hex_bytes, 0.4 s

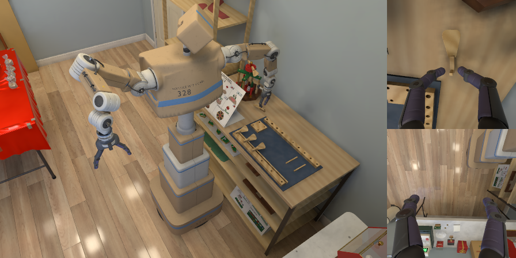R -328 951 736, 0 100 0, 86 0 51, 126, tips 0 -74 146, 0 74 147. L 547 1359 1577, 0 100 0, 74 0 67, 24, tips 0 21 146, 0 -20 146. Base. Camera 1417, 1 72 70, 100 -2 0

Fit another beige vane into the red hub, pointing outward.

80080080080080080000080080080080080080080E80D86B80080180DE5B8007CA7EC80084A7EC800800800
